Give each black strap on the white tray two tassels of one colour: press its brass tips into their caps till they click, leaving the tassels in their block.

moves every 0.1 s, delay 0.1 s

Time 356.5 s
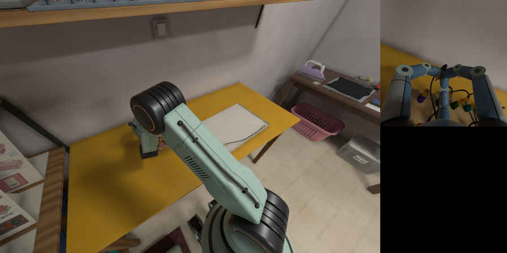C549 R425640384461514591592500539005t500485631i507505630m493505630e479552309 E466549

hold
hold
hold
hold
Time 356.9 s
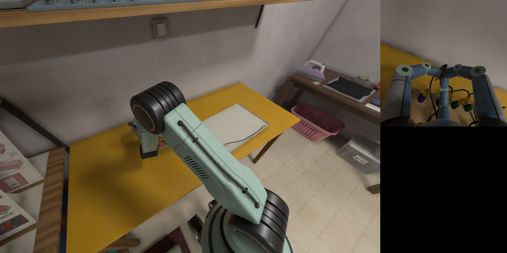C549 R425640384461514591592501539005t500485631i507505630m493505630e479552309 E466549

hold
hold
hold
hold
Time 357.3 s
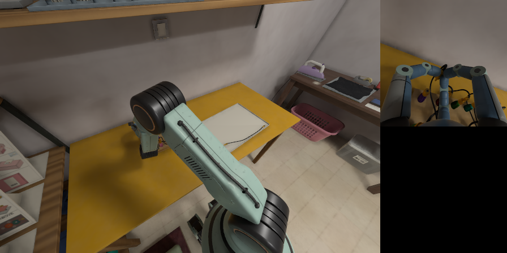C549 R425640384461514591592501539005t500485631i507505630m493505630e479551309 E466549

hold
R500506499503500500500
R500513498504499501500
R500518499503499501500
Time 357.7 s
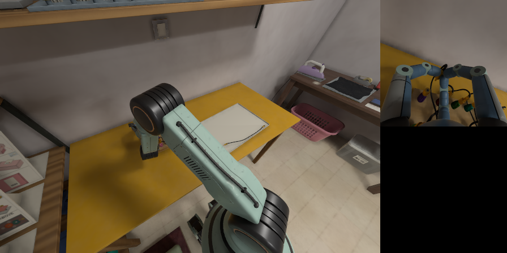C549 R425642384461511591592500540005t500485631i507505630m493505630e477555310 E466549

R501519500
R501517500
R500511500t500510495i492495493m508495494
hold
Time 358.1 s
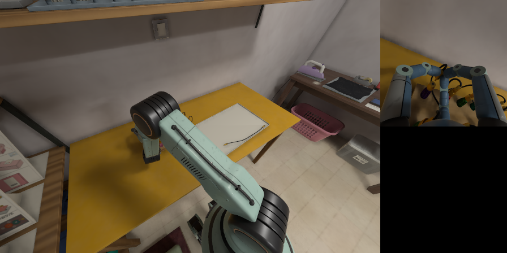C549 R425649384460510591592500540005t500485631i507505630m493505630e475560312 E466549

hold
hold
R500501500
hold
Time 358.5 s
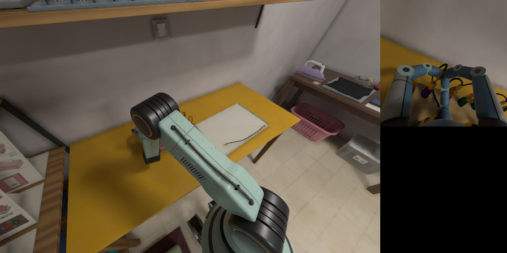C549 R425650384460510591592500540005t500487631i506506631m494507630e475562312 E466549

hold
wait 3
R500500499501500500500t500510495i491492492m507492493
R499501498502500500500
R499503498
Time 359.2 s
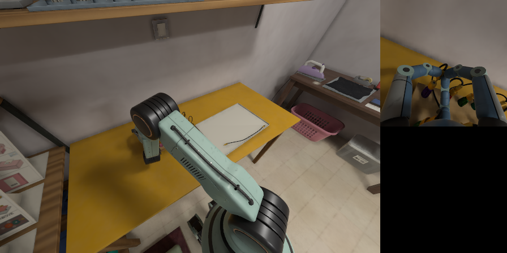C549 R425650384460509591592499540005t500487631i506506631m494507631e474562312 E466549

R500503499
R500504501
R500504502
R499504502500500501500
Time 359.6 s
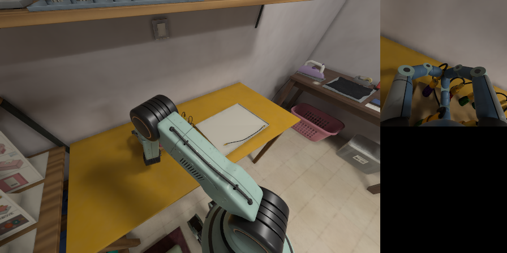C549 R424651383460508591592499540005t500488631i506507631m494507631e474564313 E466549

R500505500
R500504499500500501500i490491491m509491492
Rt500511493i488490489m510490490
R500502500t500513492i487490487m512489488
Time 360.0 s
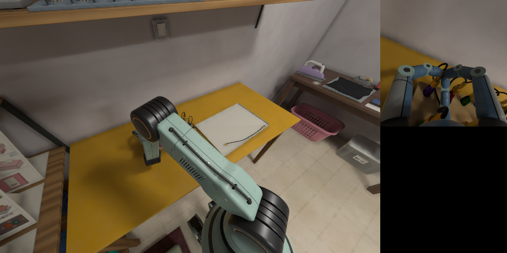C549 R424652384460508591592500540005t500488631i507507632m495507631e473565313 E466549

Ri486489486m512489487
Rt500514492i485489486m513488487
R500503500499500501500t500515490i484488484m514487485
R500505500498501503500
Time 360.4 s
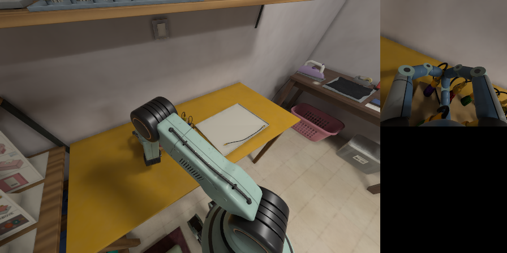C549 R424652384460508591592501540004t500488632i507507632m495507631e473565313 E466549

R500507500498501503500m514487484
R500508500498500501500t500515490
hold
R501506500499500500500
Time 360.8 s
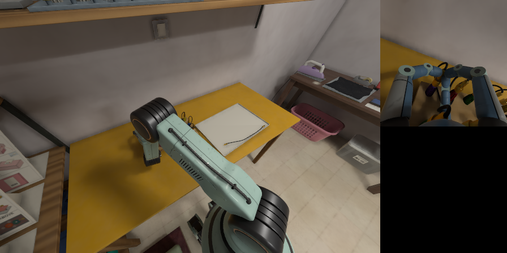C549 R424654384461509591592505539004t500488632i507507632m496507631e472566313 E466549

hold
hold
R500502500i483488483m515488484
R500500500t500512492i487490487m511490488
Rt500502497i498496495m500496495
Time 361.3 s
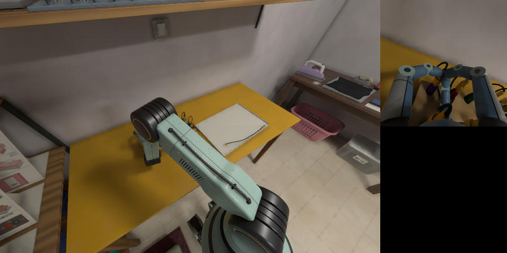C549 R424654384461509591592505539004t500488632i507507632m496508631e473566313 E466549

R500500500t500493501i509502500m490503500
Rt500491502i511504501m487504502
Rt500491502i511504502m487504503
Rt500495501m492502502
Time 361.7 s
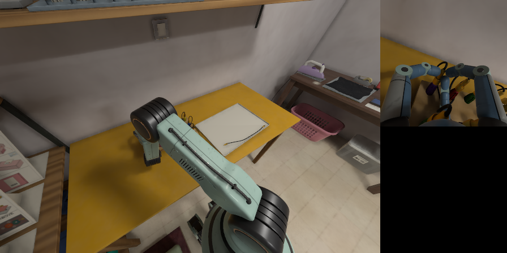C549 R424654384461509591592505539015t500483632i512508631m489509631e473566313 E466549

Rt500499500i502501501m497500501
hold
R501493498
R502481495
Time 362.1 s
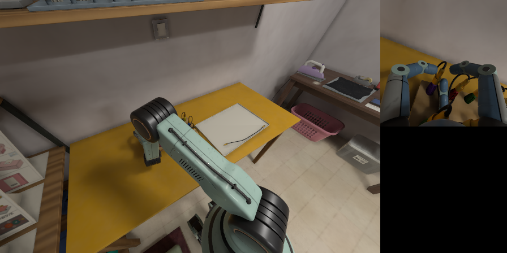C549 R424654384461509591592505539027t500479633i518511633m482511633e473566313 E466549

R503467493
R504456491
R514453490497500500500
R531458491493501500500
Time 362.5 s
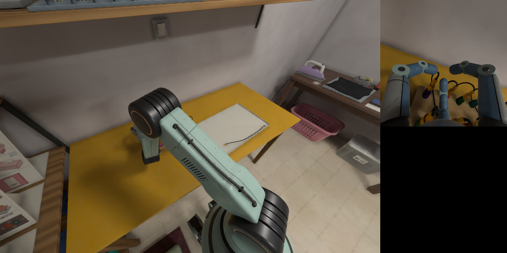C549 R426638380460510591592506539026t500479633i518511633m482511633e480548307 E466549

R547468492489503500500
R556480493486504500500
R560487494484506501500
R562492494482508502500
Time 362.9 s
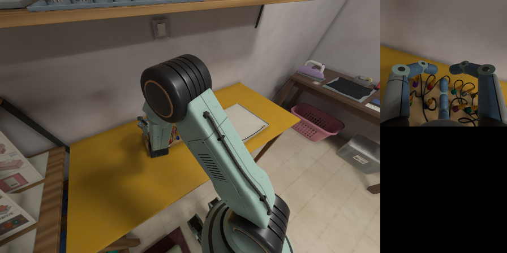C549 R444627377463523590593511535026t500479633i518511633m482511633e494532302 E466549

R562494494481509503500
R562496495481511504500
R562497497480513506500
R562499499480515507500
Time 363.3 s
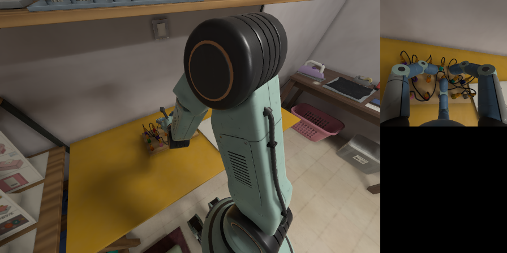C549 R471625374472545585595524519026t500479633i518511633m482511633e514518293 E466549

R562500500480517507500
R562501500481518506500
R562503496481519506500
R561506491481520506500
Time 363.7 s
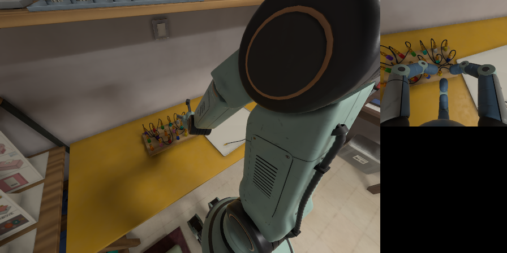C549 R502625372486568572592536484026t500479633i518511633m482511633e530511280 E466549

R560509491481520506500
R560514494480521506500
R559520497480522506500
R557527498479521506500
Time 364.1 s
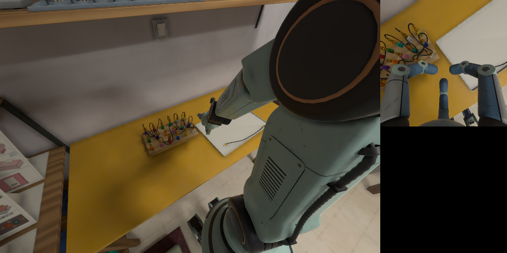C549 R524628368495583555580536452026t500479633i518511633m482511633e532510278 E466549

R554533498478520506500
R548538499478519506500
R541543499479517506500
R532549500479514506500
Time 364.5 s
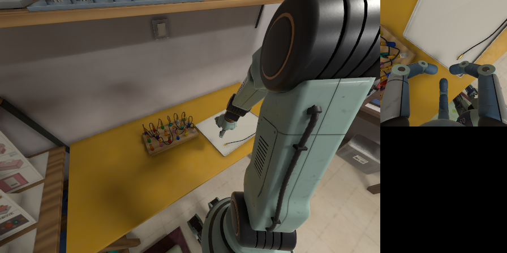C549 R546642366498596527558523422026t500479633i518511633m482511633e536515295 E466549

R523549500482510506500
R514546500485506505500
R508539500489504503500
R503530500495502501500
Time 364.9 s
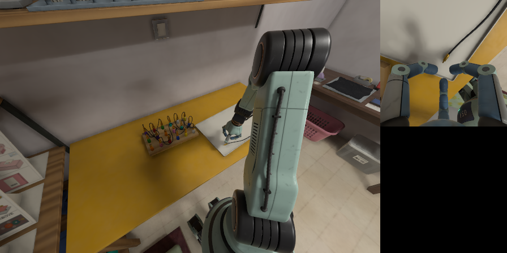C549 R557663365491600500543504410026t500479633i518511633m482511633e545529319 E466549

R501519499
R500508500
hold
hold
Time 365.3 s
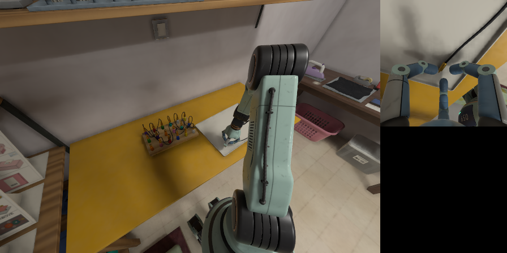C549 R558672365489599495542500409026t500479633i518511633m482511633e548536326 E466549

hold
R501505499500499500500t500503499i498498499m503498499
R501510499t500507496i491495494m509495494
R501511500500499500500t500503499i497498498m503498498
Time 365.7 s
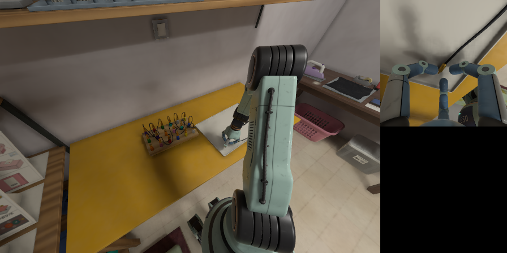C549 R558674365490599495543500410020t500482632i515509632m485509632e548537327 E466549

R500510500t500507496i491495494m509495494
R500507500t500500501i500500501m500500501
R500504500t500505498i493496497m507496497
R500503499t500498502i503501503m497501503
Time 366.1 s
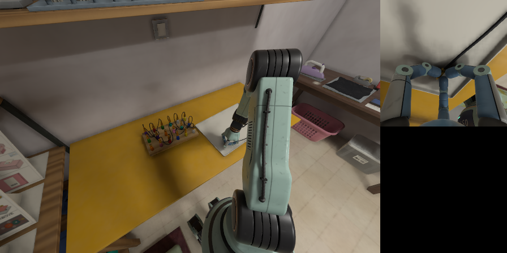C549 R558677365490599495543500410010t500486630i510506628m490506628e549539329 E466549

Rt500500501i500500501m499500502
Rt500501500i500499501
Rt500502500i498499500m499500503
hold
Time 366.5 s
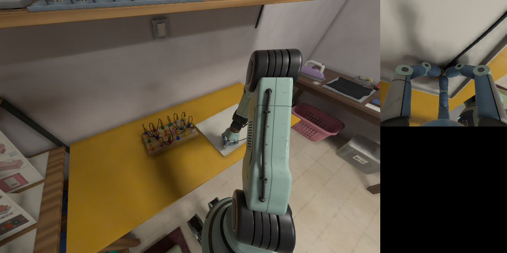C549 R558677365490599496543501410008t500486631i510506630m492505628e549539329 E466549

Rm500500502
Rt500503499i497498499m501499502
Rt500504498i496497498m502499501
R500503500t500505498m502498501
Rt500506497i495496496m502498500
Ri494495496m502498501
Rt500507496i493494495m502498500
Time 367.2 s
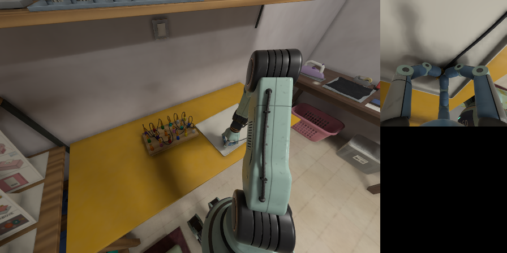C549 R558678365490599496543501410005t500486632i509507630m495504627e549539329 E466549

hold
R500500500t500506497i494494496
Rt500502499i498498499
Rt500498500i501500500m499501500
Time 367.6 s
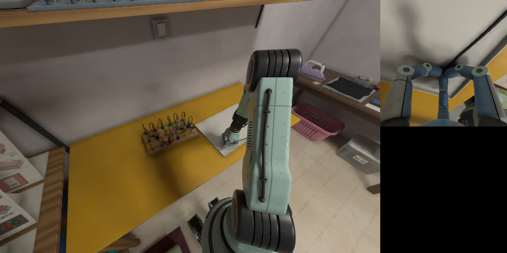C549 R558677365490599496543500410004t500487632i508507631m495502627e549539329 E466549

Rt500497500i503501500m498502500
Rt500497500
hold
hold
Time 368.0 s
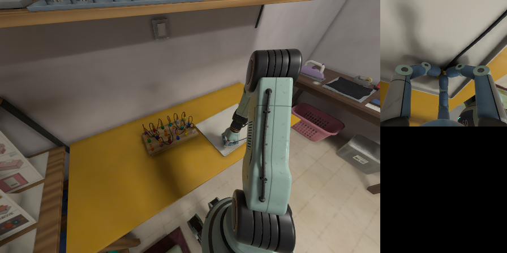C549 R558678365490599495543500410009t500484632i511508631m494504626e549539329 E466549

Rm499501501
R499500499
R499500500499497500500m499501501
R500500501499495500500
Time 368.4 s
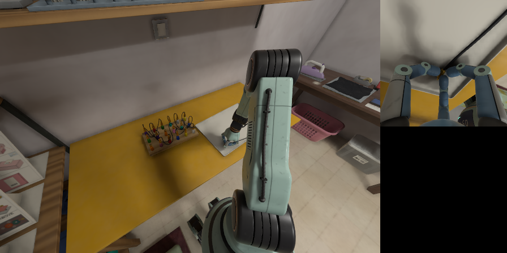C549 R558677365490599495545500411009t500484631i511508631m493504627e548539329 E466549

Rm499500500
hold
Rm499500500
hold
Rm501500500
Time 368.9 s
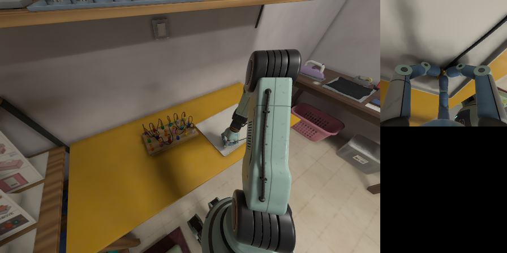C549 R558678365490599494547500412010t500484631i511508631m492504627e548540329 E466549

R500501500500499500500m501500500
R499502499500497500500
R499502499501497500500
hold
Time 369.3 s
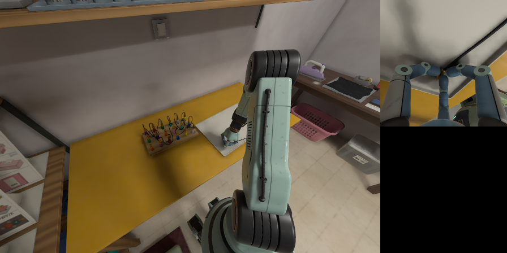C549 R558678365490599494550500413009t500484631i511508631m494504625e548540329 E466549

R500501500500499501500m499501502
Rm498501502
hold
Rt500505501i498497502m497502508
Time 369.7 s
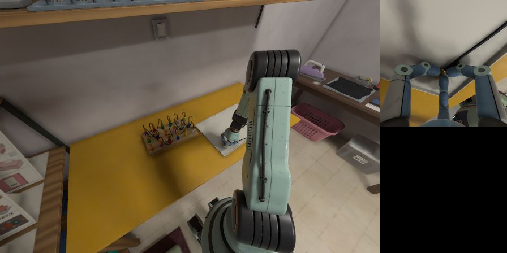C549 R558678365489599494551501414009t500484631i511508631m494504625e549540330 E466549

hold
Rm497501507
Rt500499500i500499500m499500506
hold
